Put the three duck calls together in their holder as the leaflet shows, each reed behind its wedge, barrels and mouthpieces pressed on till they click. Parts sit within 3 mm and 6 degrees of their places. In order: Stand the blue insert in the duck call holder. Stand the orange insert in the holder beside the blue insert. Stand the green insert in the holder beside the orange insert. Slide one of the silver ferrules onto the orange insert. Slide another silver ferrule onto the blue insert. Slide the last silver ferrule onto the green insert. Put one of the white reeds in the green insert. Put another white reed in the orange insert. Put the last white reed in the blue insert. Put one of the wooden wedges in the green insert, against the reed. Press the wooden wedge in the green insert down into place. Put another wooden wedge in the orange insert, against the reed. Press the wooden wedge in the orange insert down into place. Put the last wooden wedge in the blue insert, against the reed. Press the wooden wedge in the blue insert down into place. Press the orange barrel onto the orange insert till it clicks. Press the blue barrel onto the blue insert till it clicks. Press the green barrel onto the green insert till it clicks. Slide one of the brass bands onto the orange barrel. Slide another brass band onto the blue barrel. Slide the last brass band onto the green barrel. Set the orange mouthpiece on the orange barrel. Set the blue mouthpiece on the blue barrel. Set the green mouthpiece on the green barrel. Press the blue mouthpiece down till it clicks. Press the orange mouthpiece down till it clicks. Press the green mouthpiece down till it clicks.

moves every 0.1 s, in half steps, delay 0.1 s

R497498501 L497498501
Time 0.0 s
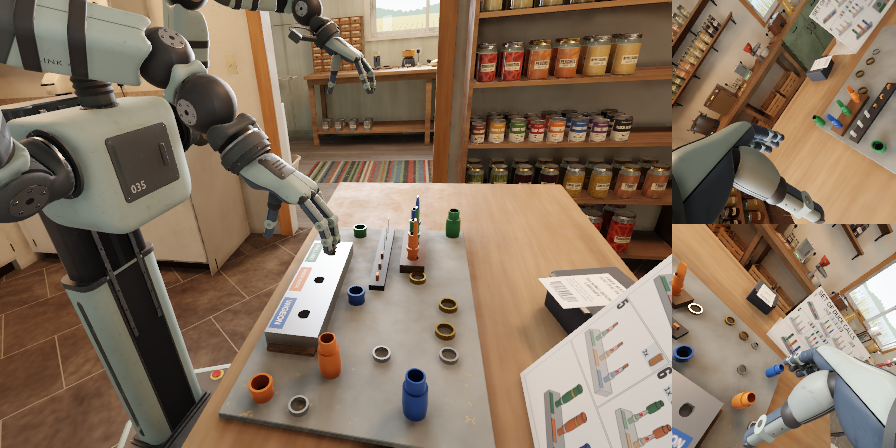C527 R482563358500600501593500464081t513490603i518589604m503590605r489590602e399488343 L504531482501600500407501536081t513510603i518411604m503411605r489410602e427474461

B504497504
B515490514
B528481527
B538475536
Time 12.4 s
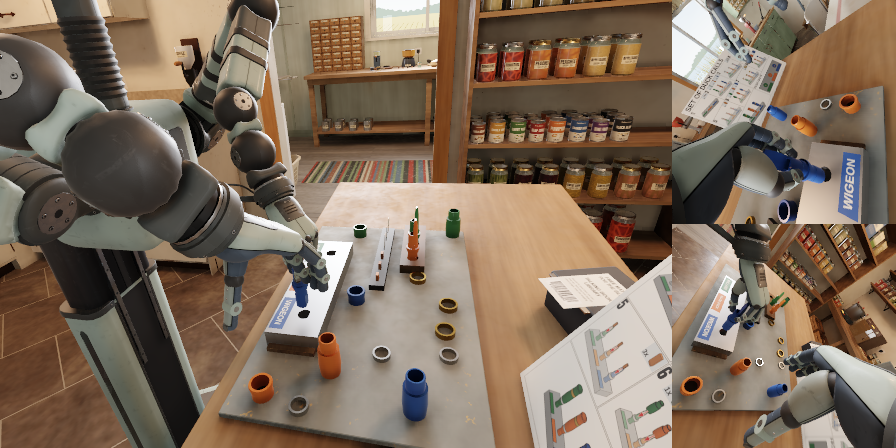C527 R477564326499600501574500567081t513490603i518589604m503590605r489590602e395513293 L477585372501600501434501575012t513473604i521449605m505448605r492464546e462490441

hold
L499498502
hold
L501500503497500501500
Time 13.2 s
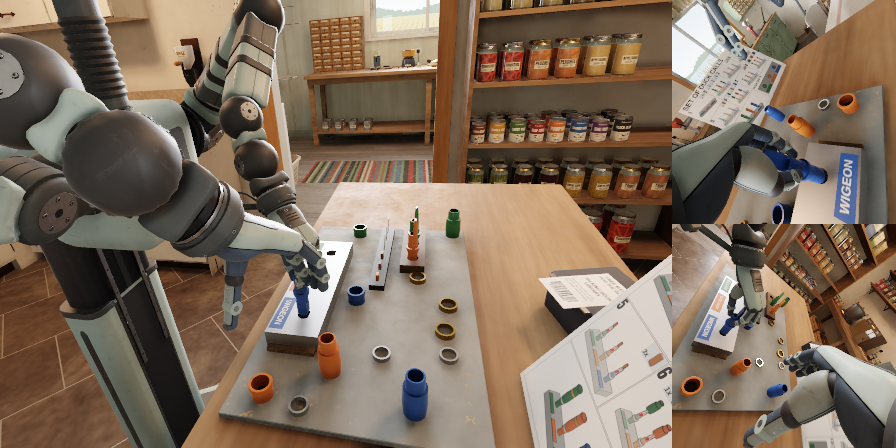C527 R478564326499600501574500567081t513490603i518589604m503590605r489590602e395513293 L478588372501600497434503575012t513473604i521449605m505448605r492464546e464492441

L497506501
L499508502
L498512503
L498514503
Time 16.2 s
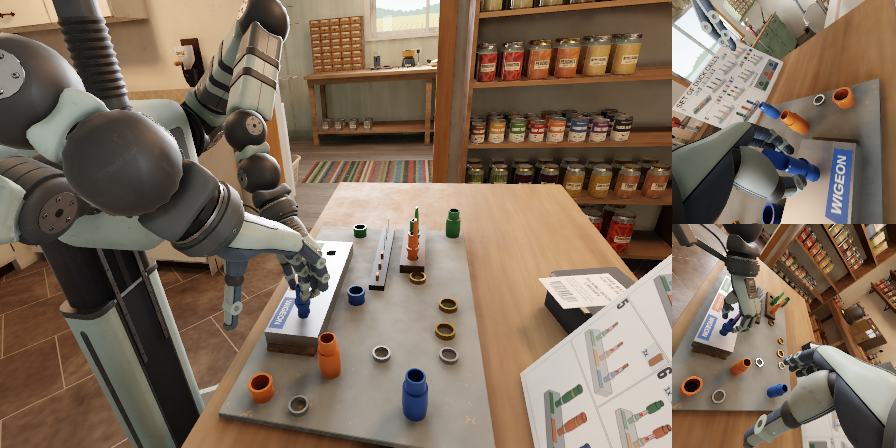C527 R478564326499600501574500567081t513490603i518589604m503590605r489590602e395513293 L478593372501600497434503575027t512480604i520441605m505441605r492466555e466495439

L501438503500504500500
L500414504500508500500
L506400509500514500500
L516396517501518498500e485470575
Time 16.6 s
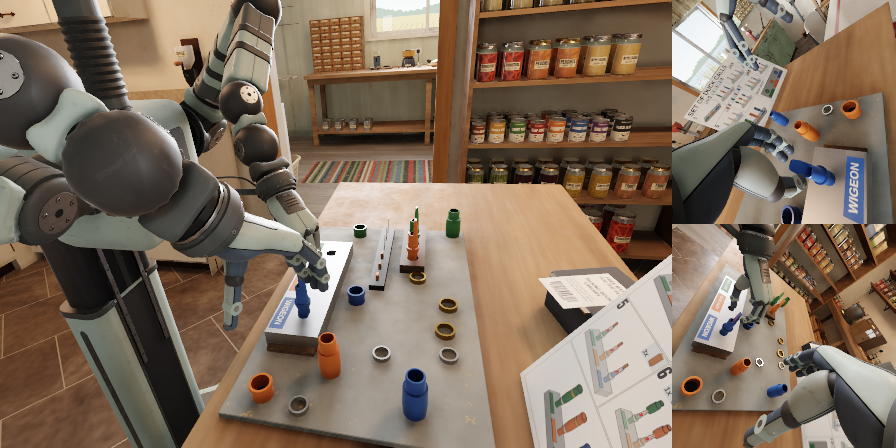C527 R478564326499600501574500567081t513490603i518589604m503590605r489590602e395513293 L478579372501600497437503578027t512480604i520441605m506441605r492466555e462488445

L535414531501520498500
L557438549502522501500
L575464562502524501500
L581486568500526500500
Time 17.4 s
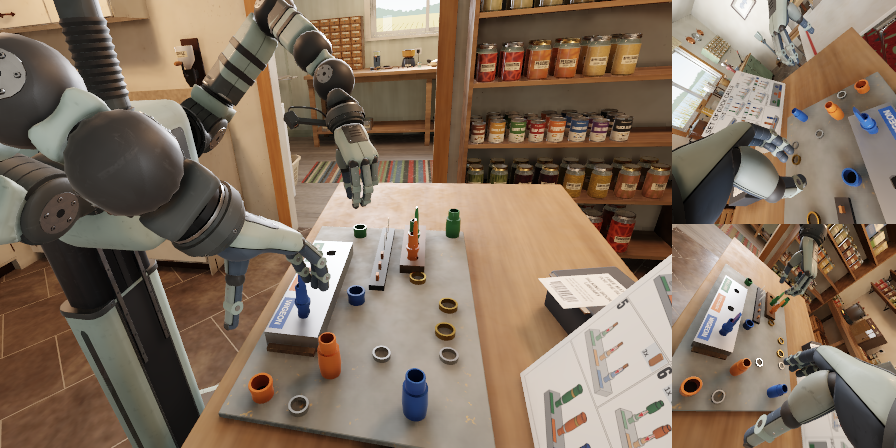C527 R478564326499600501574500567081t513490603i518589604m503590605r489590602e395514293 L504563393501600498467502594027t512480604i520441605m506441605r492466555e466490476

L584498570503524499500
L582500569501524498500
L576518564501522498500
L568542558501518498500
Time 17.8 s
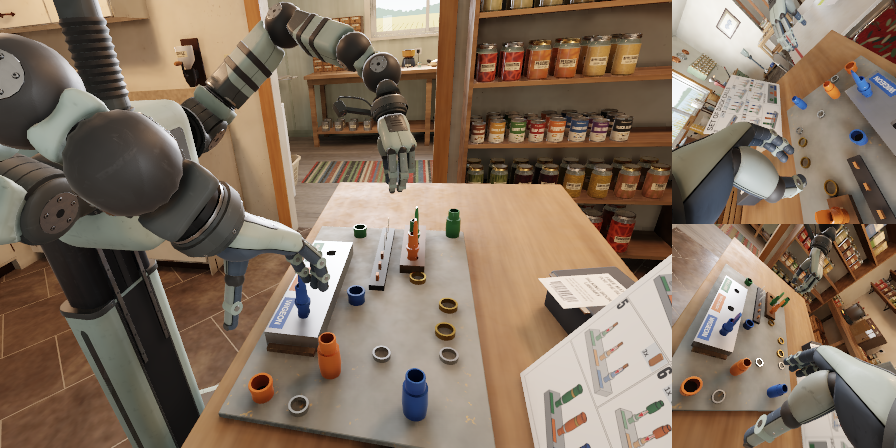C527 R478564326499600501574500567081t513490603i518589604m503590605r489590602e395514293 L522563407501600499484501599027t512480604i520441605m506441605r492466555e470495481

L549560543500514500500
L528568527
L512562512
L501548505
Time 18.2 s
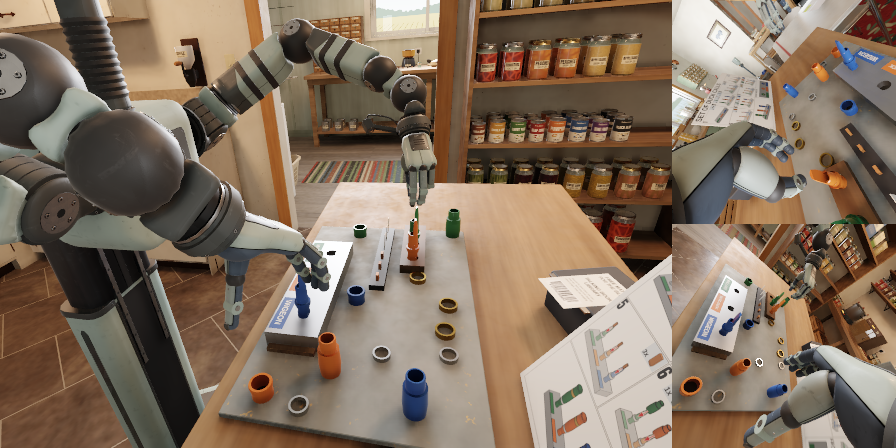C527 R478564327499600501574500567081t513490603i518589604m503590605r489590602e395514293 L532576415501600499492501600027t512480604i520441605m506441605r492466555e476504480

L499528502
hold
L499500502
hold
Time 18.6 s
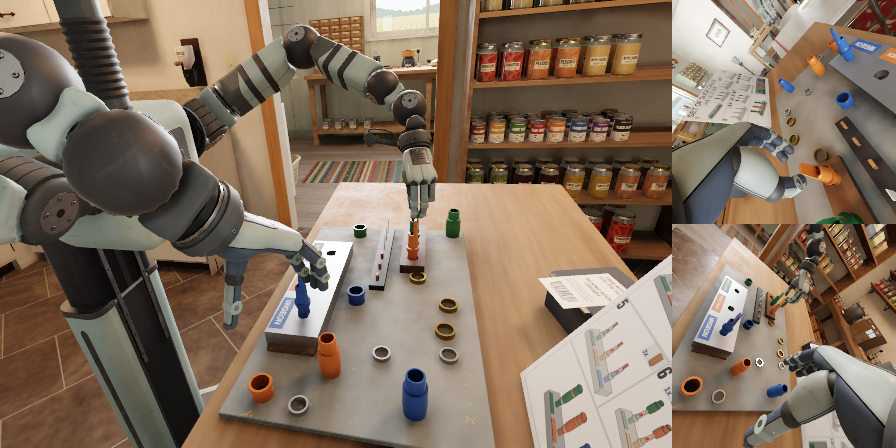C527 R478564326499600501574500567081t513490603i518589604m503590605r489590602e395514293 L532581415501600499492501600027t512480604i520441605m506441605r492466555e478507480

hold
L496512502
L495532501500502500500
L495552501502502501500
L497558501
L499554502e518536497
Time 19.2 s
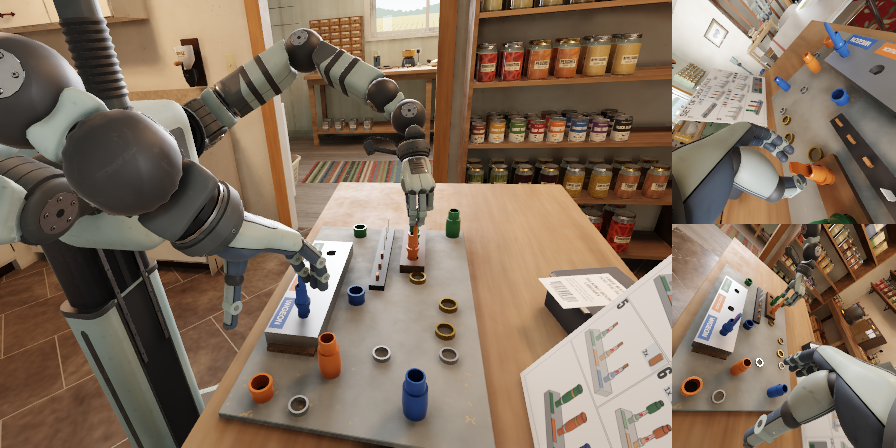C527 R477564327499600501574500567081t513490603i518589604m503590605r489590602e395514293 L531587415501600500493500600027t512480604i520441605m506441605r492466555e480509479

L497540501
L498524503
hold
hold
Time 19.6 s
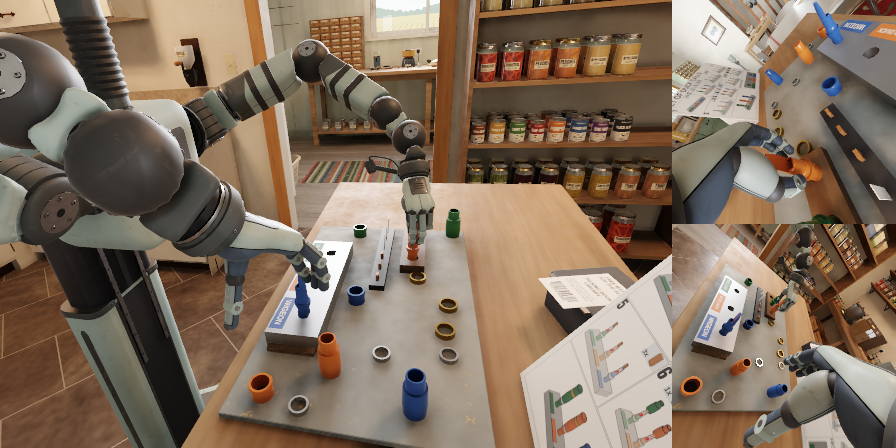C527 R478564326499600501574500567081t513490603i518589604m503590605r489590602e395514293 L532596415501600500492500600027t512480604i520441605m506441605r492466555e482515479

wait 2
Li500501500
Lt500497500i500504500m500504500
Lt500493500i500505500m500505500
Lt500491500i500506500m500505500
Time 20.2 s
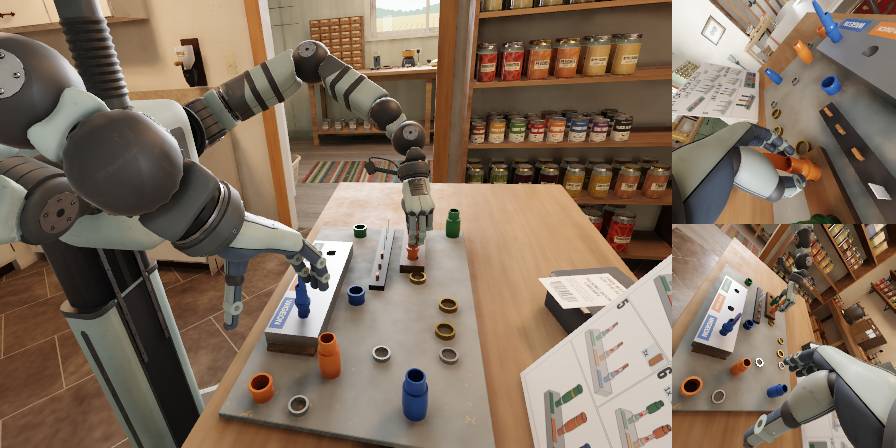C527 R478564326499600501574500567081t513490603i518589604m503590605r489590602e395514293 L532596415501600500492500600023t512479604i520443605m506443605r492466555e483515479

Lt500496500i500506500m500505500
Lt500497500i500505500m500505500
Li500502499m499502499
Lt501492497i499502498m499502498r500500498
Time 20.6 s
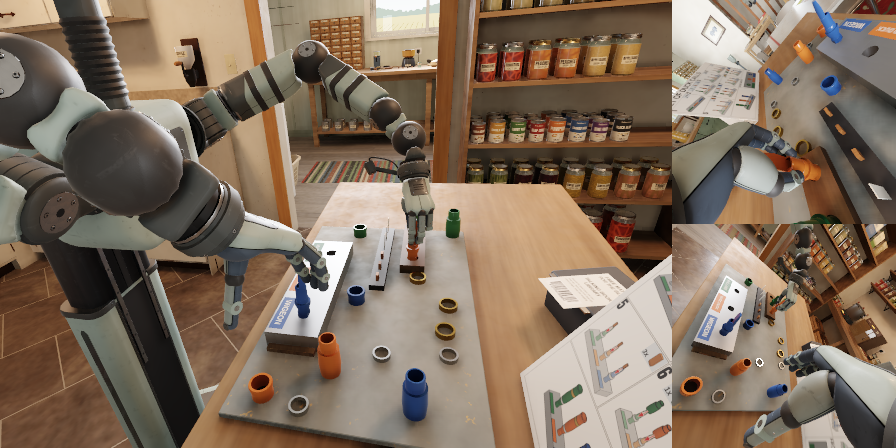C527 R478564326499600501574500567081t513490603i518589604m503590605r489590602e395514293 L532596415501600500492500600014t512475605i520448606m506448606r492466555e483515479

Lt501491497
Lt501490497i499505499m500504499r500500497
Lt501492498
Lr500500498
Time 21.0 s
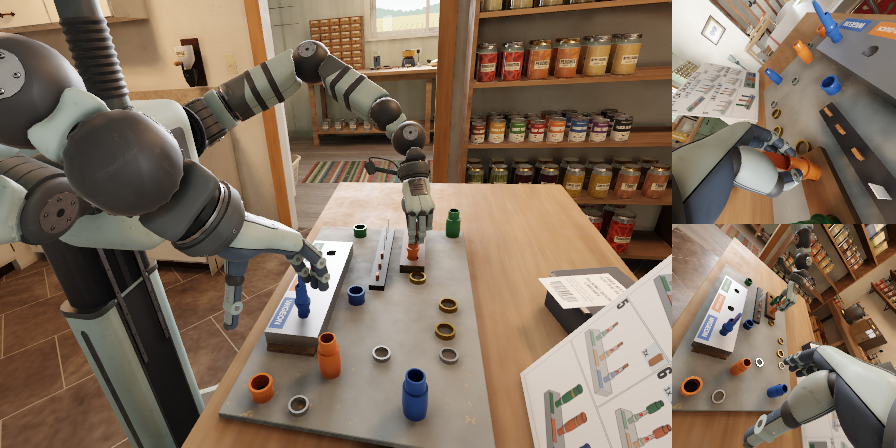C527 R478564326499600501574500567081t513490603i518589604m503590605r489590602e395514293 L532596415501600500492500600013t513473604i520447605m505447605r492466553e483515479

Lr500500498
hold
L497486501r500500498
L497468501
L481452496r500499498
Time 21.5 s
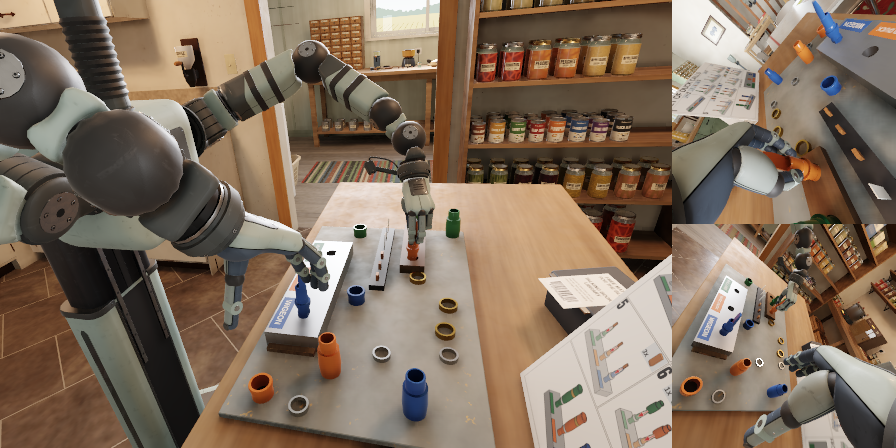C527 R478564326499600501574500567081t513490603i518589604m503590605r489590602e395514293 L531595415501600500492500600013t513473604i520448606m505448605r492466550e482514479

L454442486
L427450477
L409466468
L402486464t500492498r500499499
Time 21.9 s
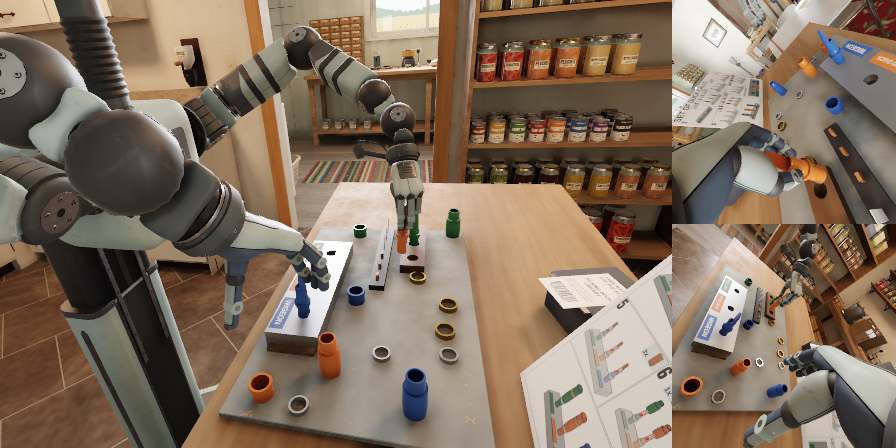C527 R478564327499600501574500567081t513490603i518589604m503590605r489590602e395514293 L523585412501600500492500600013t513473604i520448606m505448605r492465548e478506482

L398494464
L398498464
L401500466e491484492
L408504467e495488485
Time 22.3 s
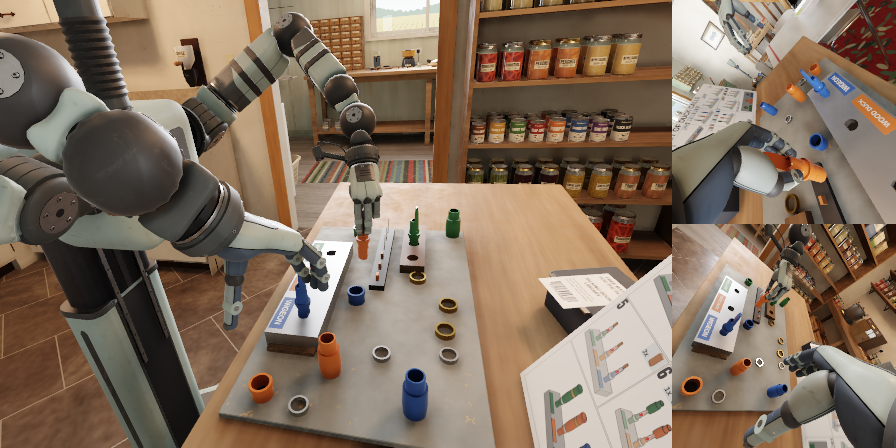C527 R478564326499600501574500567081t513490603i518589604m503590605r489590602e395513293 L503584404501600500492500600013t512473604i520448606m505448605r492465547e473500482

L419506472500498500500e498490480
L438510479
L455514485
L474514493
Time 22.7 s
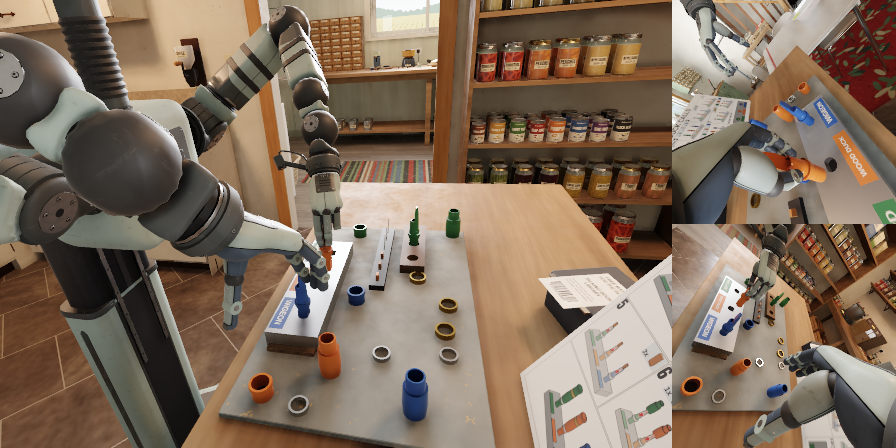C527 R477564326499600501574500567081t513490603i518589604m503590605r489590602e395513293 L486585398501600500491500600013t512473604i520448606m505448605r492465547e472497479

hold
hold
hold
L499500502500502500500
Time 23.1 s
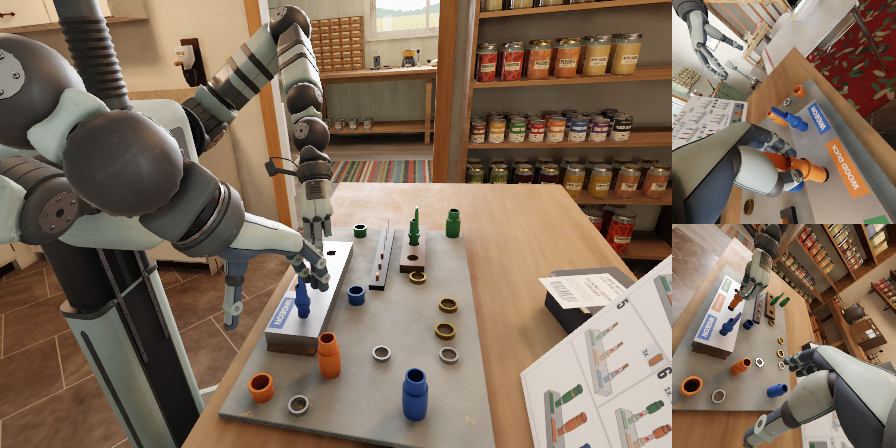C527 R478564326499600501574500567081t513490603i518589604m503590605r489590602e395513293 L483587396501600500491500600013t512473604i520448606m505448605r492465547e473497477

L499502502497504501500
L499506502493508500500
L499506502
L498506503
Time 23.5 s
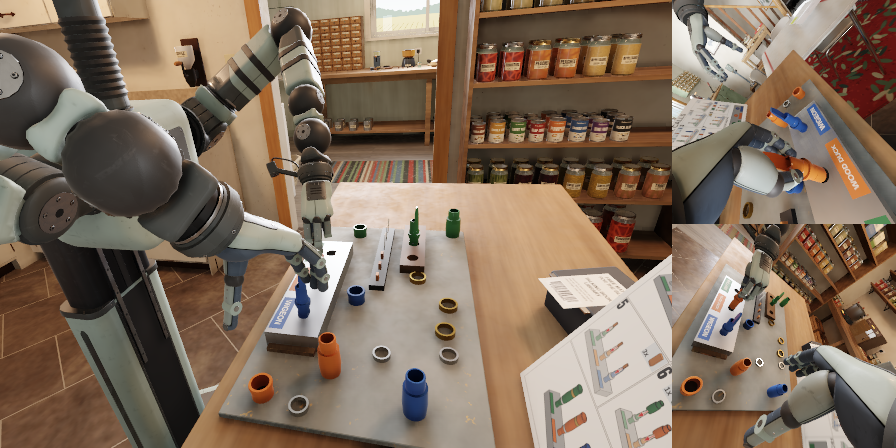C527 R477564326499600501574500567081t513490603i518589604m503590605r489590602e395513293 L483588396501600498494502600013t512473604i520448606m505448605r492465547e474499478

L499506502
L497508501
L497510501
L498514503
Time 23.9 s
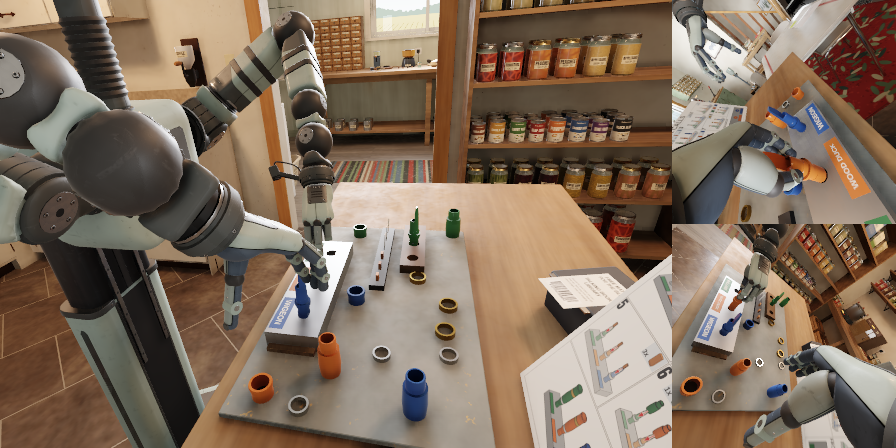C527 R478564326499600501574500567081t513490603i518589604m503590605r489590602e395513293 L483589396501600497495503600013t512473604i520448606m505448605r492465547e475500478

L498516503
L499514502
L499510502
L498506503
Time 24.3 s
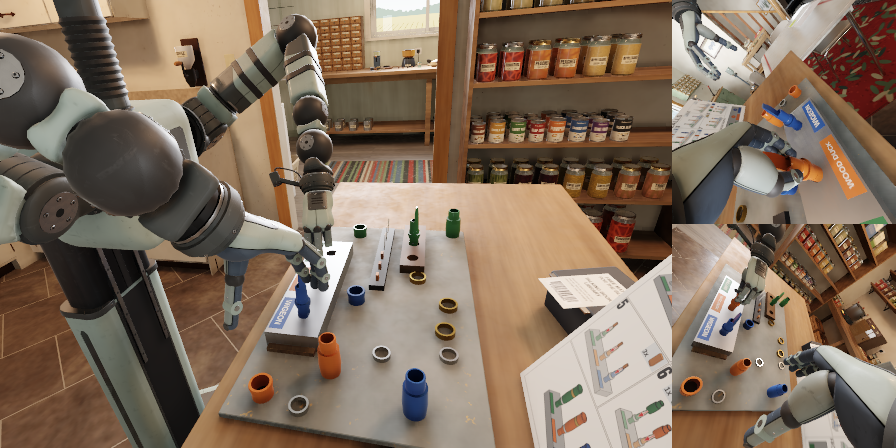C527 R478564326499600501574500567081t513490603i518589604m503590605r489590602e395513293 L483592396501600497495503600013t512473604i520448606m505448605r492465547e476502477

hold
hold
hold
Lt500496499i500502499m500502499
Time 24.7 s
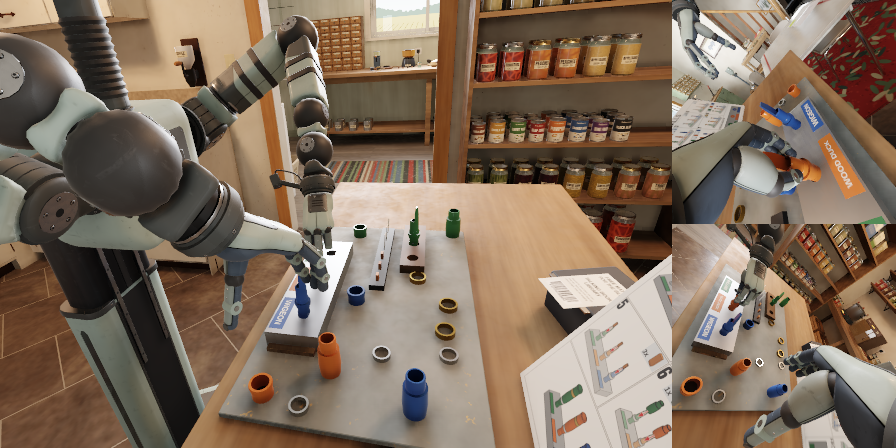C527 R477564326499600501574500567081t513490603i518589604m503590605r489590602e395513293 L483593396501600497495503600013t512473604i520448606m505448605r492465547e476502477

Lt500501500i500501500m500501500
Li500499500m500499500
hold
Lt500501500i500498500m500498500
Lm500498500
Lt500505500i500495500m500495500
Li500495500m500495500r500501504
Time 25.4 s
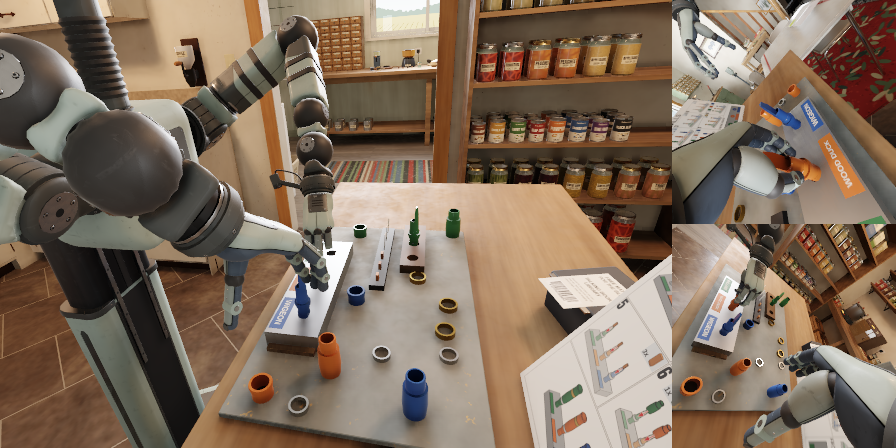C527 R478564326499600501574500567081t513490603i518589604m503590605r489590602e395513293 L483593396501600497495503600017t512476604i520446606m505446606r492465547e476502477

hold
Lr500501505
Lt501501500r500501504
Lr500501504
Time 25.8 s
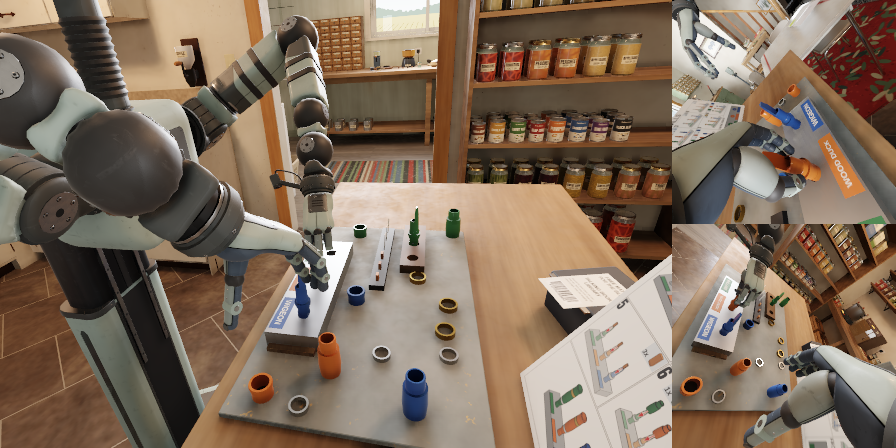C527 R478564326499600501574500567081t513490603i518589604m503590605r489590602e395513293 L483594396501600497495503600026t512480604i520441606m505441606r492466551e476502477

hold
L499498502
L499488502
L499468502
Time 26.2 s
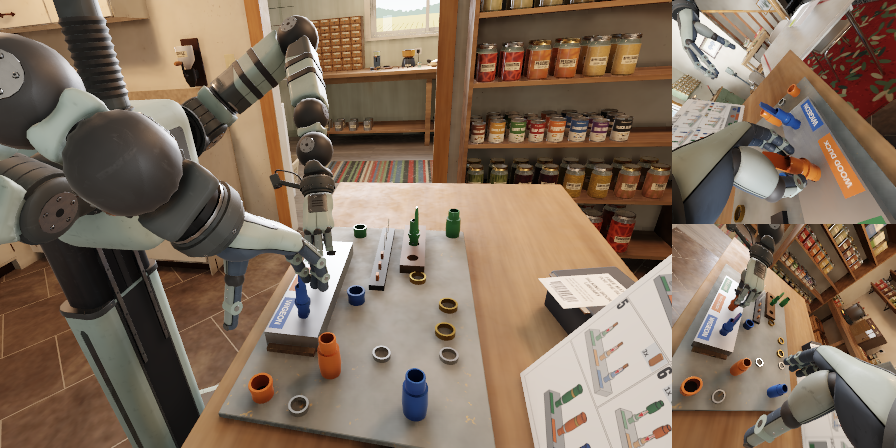C527 R478564326499600501574500567081t513490603i518589604m503590605r489590602e395513293 L483593396501600497495503600027t513480604i520441606m505441606r492467555e476502477

L498442503
L498418503500502500500
L506406509
L525406517502504501500
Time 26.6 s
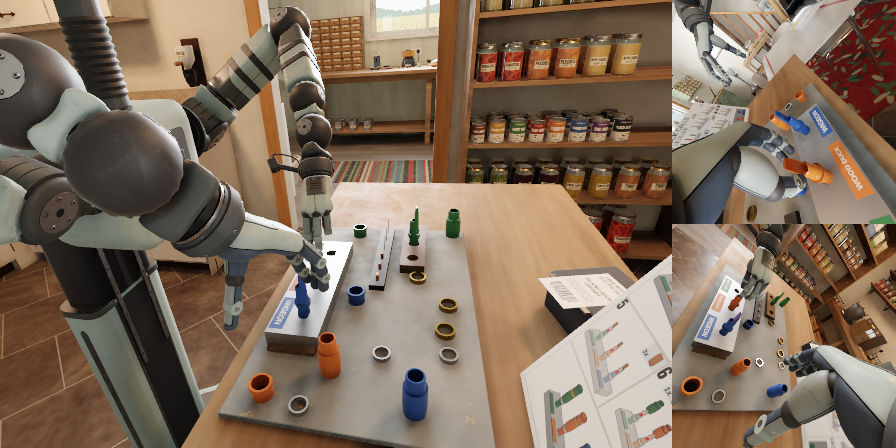C527 R478564326499600501574500567081t513490603i518589604m503590605r489590602e395513293 L483583396501600497496503600027t513480604i520441606m505441606r492467555e471496480

L547424531502504501500
L568456546501504498500
L582482554501504498500
L589494558500504500500e514524520
